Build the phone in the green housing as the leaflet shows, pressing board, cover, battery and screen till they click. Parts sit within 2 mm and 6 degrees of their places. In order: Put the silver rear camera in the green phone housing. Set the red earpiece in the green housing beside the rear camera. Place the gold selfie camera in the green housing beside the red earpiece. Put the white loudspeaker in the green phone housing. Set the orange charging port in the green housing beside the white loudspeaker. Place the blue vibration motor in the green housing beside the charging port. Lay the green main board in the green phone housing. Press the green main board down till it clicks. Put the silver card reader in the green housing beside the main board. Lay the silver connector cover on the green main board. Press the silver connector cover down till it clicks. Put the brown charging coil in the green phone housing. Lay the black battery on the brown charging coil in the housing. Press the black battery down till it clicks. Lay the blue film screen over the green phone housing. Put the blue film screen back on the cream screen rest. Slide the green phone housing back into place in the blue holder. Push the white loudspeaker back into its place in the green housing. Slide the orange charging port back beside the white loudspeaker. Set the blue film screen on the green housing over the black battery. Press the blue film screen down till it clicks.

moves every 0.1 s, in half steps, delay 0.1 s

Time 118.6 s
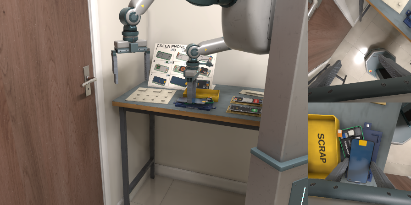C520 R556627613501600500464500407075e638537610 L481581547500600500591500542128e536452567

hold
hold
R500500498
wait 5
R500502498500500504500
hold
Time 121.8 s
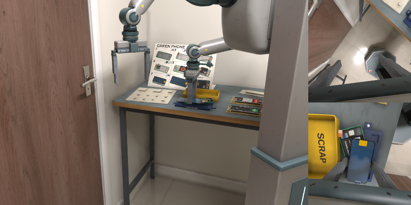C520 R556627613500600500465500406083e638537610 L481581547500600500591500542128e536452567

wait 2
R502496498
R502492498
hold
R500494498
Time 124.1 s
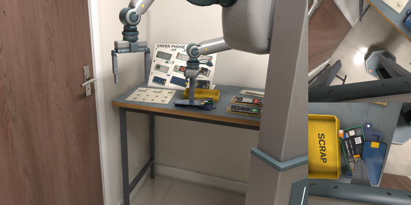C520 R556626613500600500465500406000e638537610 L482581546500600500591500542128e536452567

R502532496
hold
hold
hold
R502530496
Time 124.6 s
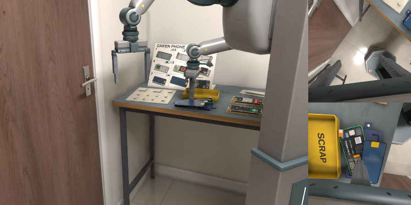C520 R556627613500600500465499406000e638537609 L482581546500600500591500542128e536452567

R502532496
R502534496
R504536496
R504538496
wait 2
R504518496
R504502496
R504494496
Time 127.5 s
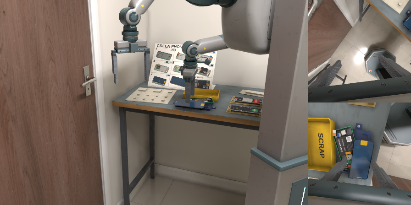C520 R553621604505599513466514407086e632536609 L481581547500600500591500542128e536452567

hold
hold
hold
hold
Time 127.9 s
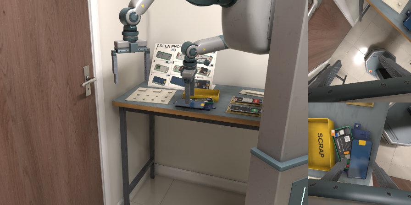C520 R552621603506599514466516407086e630536609 L481581547500600500591500542128e536452567

hold
R502498498
R504498500
hold
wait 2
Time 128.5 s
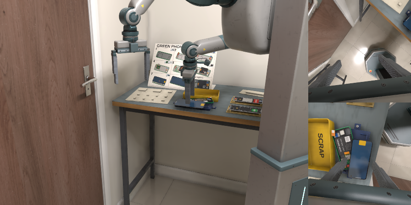C520 R553621603506599514466515407086e630536609 L481581547500600500591500542128e536452567

hold
R500512498
R500526500
R500532502
R502530502
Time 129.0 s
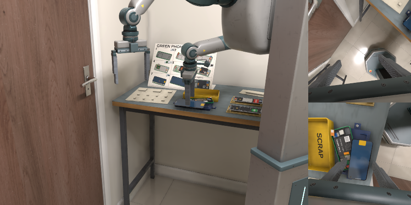C520 R553624603506599514466516407086e630537608 L481581547500600500591500542128e536452567

R502522502
R502516500
hold
hold
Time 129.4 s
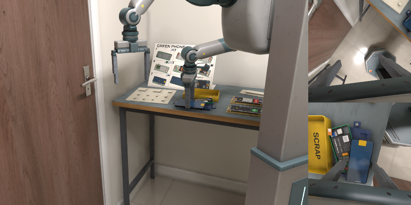C520 R553627603506599514466515407086e630539607 L481581547500600500591500542128e536452567

hold
R502500498500498502486
hold
R502498498
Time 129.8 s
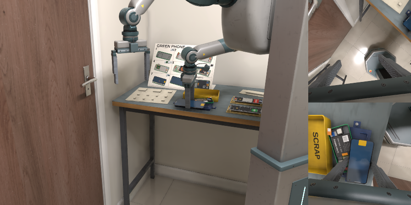C520 R553628603505599514466515407075e630539607 L481581547500600500591500542128e536452567

R500498498500500500500
hold
hold
hold
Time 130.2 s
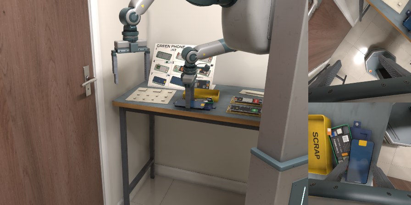C520 R553628603505599514467515407075e630539607 L481581547500600500591500542128e536452567

hold
R502492498
R502482496
R508466497
R518452503
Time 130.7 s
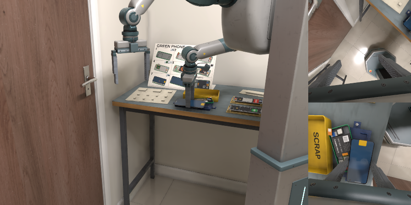C520 R553627603505599514467515407075e631539607 L481581547500600500591500542128e536452567

R547448521498502500500
R581454539498504500500
R616468557496508502500e616462529
R639480569494510502500
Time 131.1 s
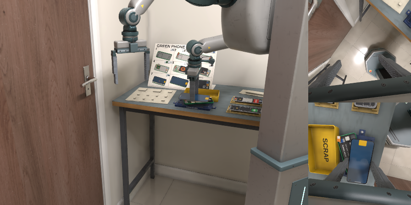C520 R561619607505599514465515407075e637535611 L481581547500600500591500542128e536452567

R651490574494510502500
R655496574494510502500
R655498574494510502500
R653498574494510502500
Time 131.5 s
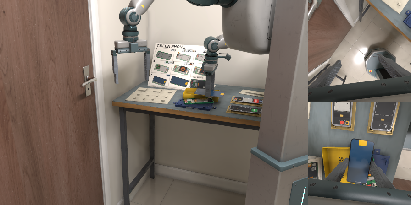C520 R584618620504599510460511409075e661529613 L482581547500600500591500542128e536452567

R653496576494510502500
R655498574494510502500
R655498576496510502500e612458473
R655498576496510502500
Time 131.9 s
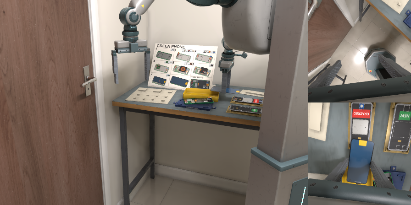C520 R609618632503600506455507411075e683524610 L482581547500600500591500542128e536452567

R653496576496510502500
R653496574494510502500
R651498574494510502500
R647504573496510502500
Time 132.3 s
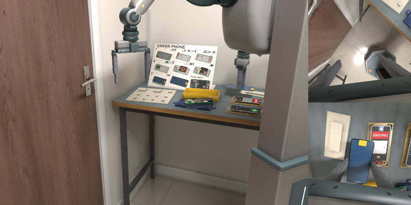C520 R634618645501600503450503413075e700518605 L482581547500600500591500542128e536452567

R635522565496508500500
R616538557498506500500
R585552539
R556554524
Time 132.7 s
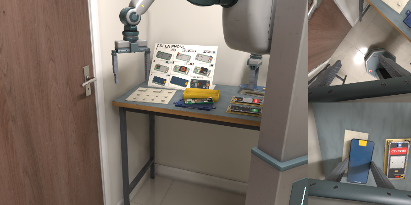C520 R655622656500600500447500415075e707516601 L482581547500600500591500542128e536452567

R529540512
hold
hold
hold
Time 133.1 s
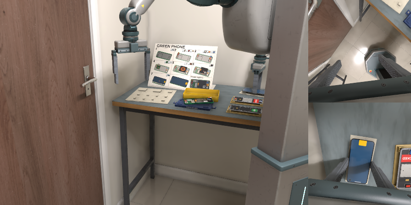C520 R660629659501600500446501416075e707519600 L482581547500600500591500542128e536452567

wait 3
R498496496
R496496496
hold
hold
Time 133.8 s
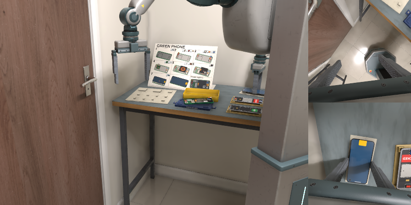C520 R660629658501600500446501416075e707519600 L482581547500600500591500542128e536452567

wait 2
R498500498500500502500
R498502498
R500504498
R500504496
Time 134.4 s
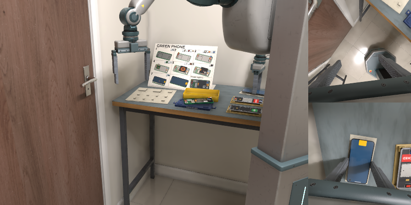C520 R660629658500600500446500416075e707519600 L482581547500600500591500542128e536452567

hold
R500500496500500500510
R500498498
hold
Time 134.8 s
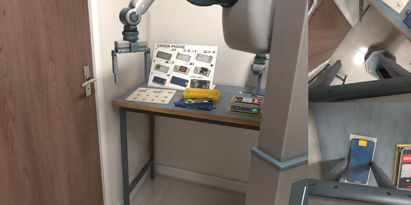C520 R660630658500600500446500416085e706520600 L482581547500600500591500542128e536452567

hold
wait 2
R500490496
R498480496
R494464494
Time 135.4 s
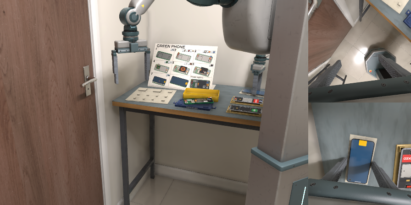C520 R660630658500600500446500416085e707520600 L482581547500600500591500542128e536452567

R481448491
R455442479500496498500e495476512
R424442465500490498500e483480519
R390456449500482498500e466492526
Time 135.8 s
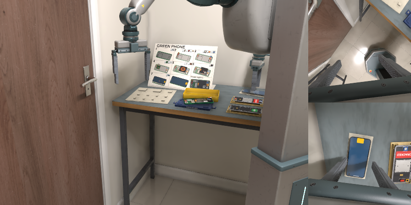C520 R656622657500600500447500415085e708517600 L482581547500600500591500542128e536452567

R368470438498478498500e448506531
R353484433498474498500e430516537
R347492430498472498500
R345496428498470498500
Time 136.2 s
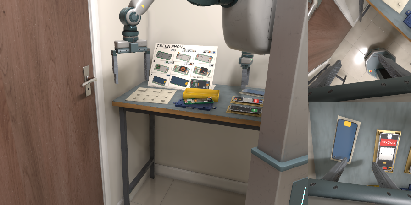C520 R635618648501600500458500409085e702516605 L482581547500600500591500542128e536452567

R345496428500470498500
R345496428500470498500
R345496428500470498500
R343496428498472498500e372524532
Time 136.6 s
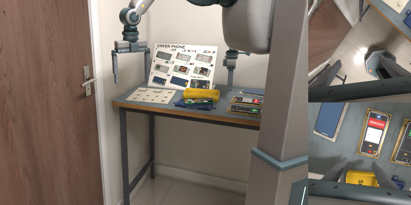C520 R614618638503600500471501404085e687520610 L482581547500600500591500542128e536452567

R345498430498472498500
R345498430498472498500
R347498430498472498500
R355496433498474498500
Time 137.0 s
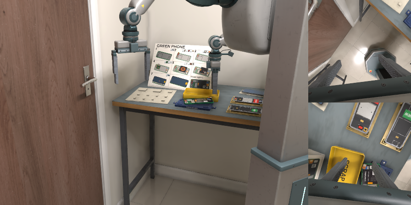C520 R586618625504600499489500401085e667524615 L482581547500600500591500542128e536452567

R368500438500478498500
R397510451500486500500
R430520464500492500500
R463518480
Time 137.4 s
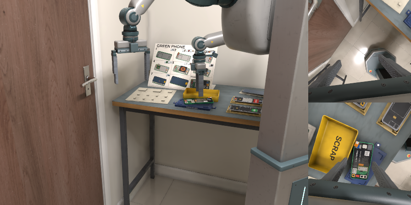C520 R567618617505600499500499400085e646528615 L481581547500600500591500542128e536452567

R483510489
hold
hold
hold
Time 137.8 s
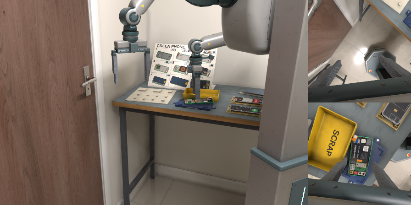C520 R563621614505600499501499400085e641530614 L482581547500600500591500542128e536452567

hold
hold
hold
R502500500
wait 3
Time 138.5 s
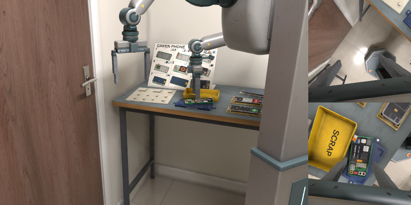C520 R563621615505600499501499400085e641530614 L482581547500600500591500542128e536452567

hold
R502510498
R502522498498500500500
R504532498
R502534498
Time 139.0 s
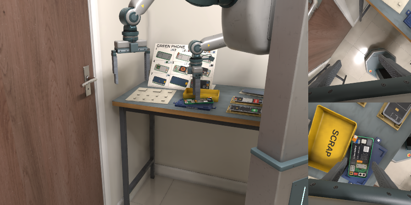C520 R563623615505600498501498400085e641530613 L482581547500600500591500542128e536452567

R502530498
R500520496
R500512496
hold
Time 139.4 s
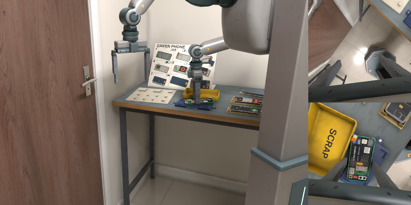C520 R563628615505600498501498400085e640533612 L482581547500600500591500542128e536452567

hold
hold
R502498498500500500486
hold
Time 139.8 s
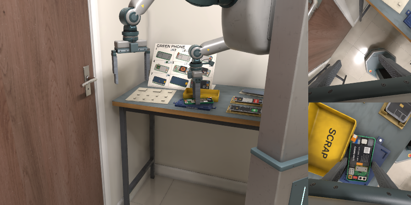C520 R563629615505600498501498400085e640534612 L482581547500600500591500542128e536452567

hold
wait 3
R500494496502502504500
R500490496502504506500
R497486492505510508500
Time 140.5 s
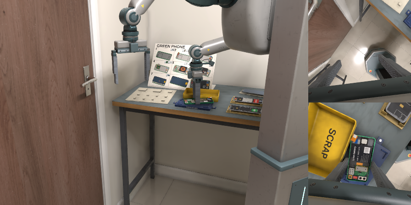C520 R563628615505600498501498400075e641534612 L482581547500600500591500542128e536452567

R493486492505516508500
R487490489502526506500
R483492487500534504500
R479496485500538502500
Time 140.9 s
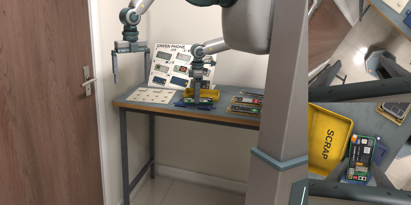C520 R563627614501600500495500400075e643534612 L482581547500600500591500542128e536452567

R479496487500540500500
R479498487502536500500
R483500489500532500500
R489500491500522500500
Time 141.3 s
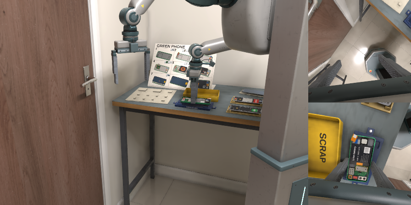C520 R559627612500600500472500404075e641536611 L481581547500600500591500542128e536452567

hold
hold
hold
hold
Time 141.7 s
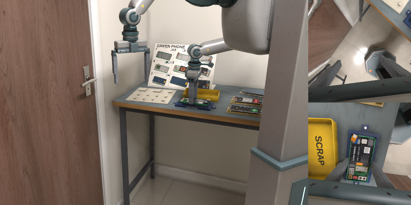C520 R558627611500600500463500407075e640537610 L482581547500600500591500542128e536452567

R500500498
R500504498
R500508498
R500508498
R500508498
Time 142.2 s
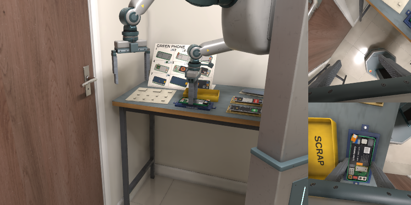C520 R558628611500600500463500407075e640538610 L482581547500600500591500542128e536452567

R502506498
hold
R502500498500500500510
hold
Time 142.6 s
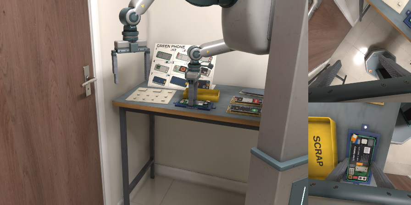C520 R557629611500600499463499407075e640538609 L482581547500600500591500542128e536452567

R500500498502500500500
hold
hold
hold
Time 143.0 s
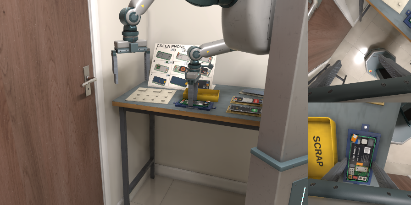C520 R558629611500600500463500407085e639538609 L482581547500600500591500542128e536452567

R504478496
R512460493500500500476
R539460481
R570474467500500500461e565484512
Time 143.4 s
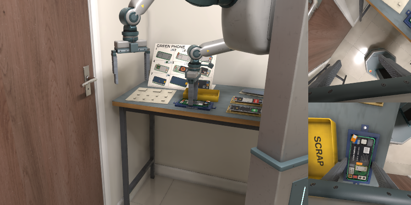C520 R558628611500600500463500407085e640537610 L481581547500600500591500542128e536452567

R588488460
R588494460
R562498470
R533498482
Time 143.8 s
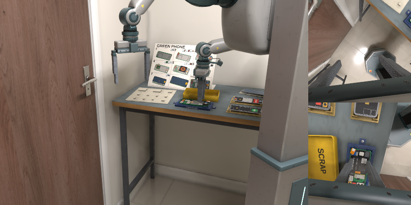C520 R568624607500600501463500407044e652535611 L482581547500600500591500542128e536452567

hold
hold
hold
hold
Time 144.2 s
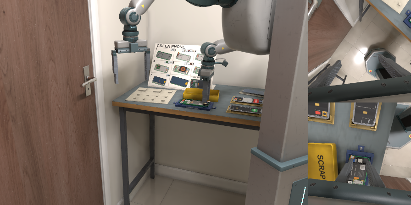C520 R574624604500600500463500407044e656535611 L482581547500600500591500542128e536452567

R502502498500500500460
R502508496500500500460
R502510496500500500467
R502510496
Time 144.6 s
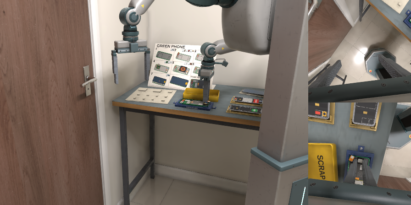C520 R574624604500600500463500407002e656536611 L482581547500600500591500542128e536452567

R500510498
R500512496
R500510496
R500510494
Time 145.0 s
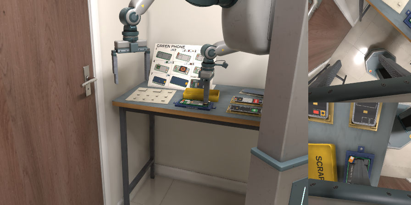C520 R574626604500600500463500407000e656537611 L482581547500600500591500542128e536452567

R497506492
R497502490
R495502486
R495502484
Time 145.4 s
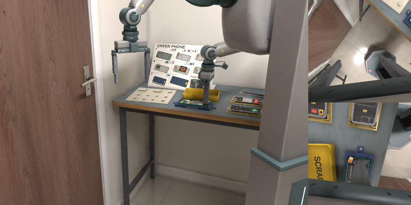C520 R574627603500600500463500407000e655537610 L482581547500600500591500542128e536452567

R495502482
R495502482
R495502484
R495502484
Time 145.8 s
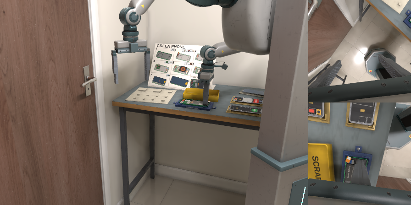C520 R573627601500600500463500407000e655538610 L482581547500600500591500542128e536452567

R495502488
R495502490
hold
hold
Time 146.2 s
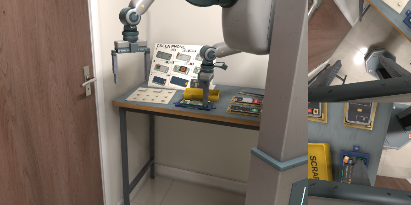C520 R573627600500600500463500407000e654538610 L482581547500600500591500542128e536452567

R500498496
R500492498500500500510
R504480502500504500507
R509470513500510500505
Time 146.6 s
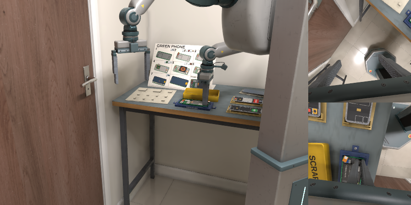C520 R572627599500600500463500407010e654538610 L482581547500600500591500542128e536452567

R518472529500524500500
R527482542500536500516
R531490550500544500500
R533494550500544500500
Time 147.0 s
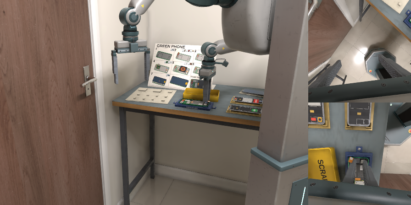C520 R575624604500600500451500413022e657537610 L482581547500600500591500542128e536452567

R522496535500532500500
R513498519
hold
hold
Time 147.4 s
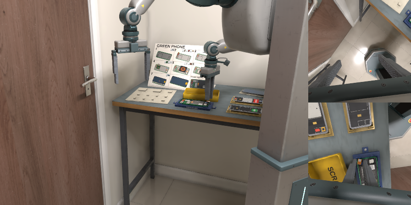C520 R579623610500600499437500423022e661536610 L482581547500600500591500542128e536452567

hold
R489498481502486500509
R479498461502472500521
R468500444500460500500
R466502438500456500503
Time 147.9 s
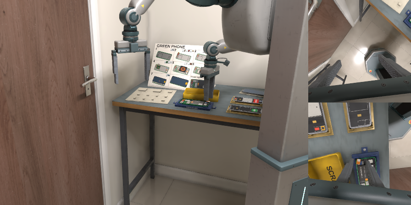C520 R578623608500600500441500419043e660536610 L482581547500600500591500542128e536452567

R470510446500462500500
R477516457500470500500
R488520475
R495518486
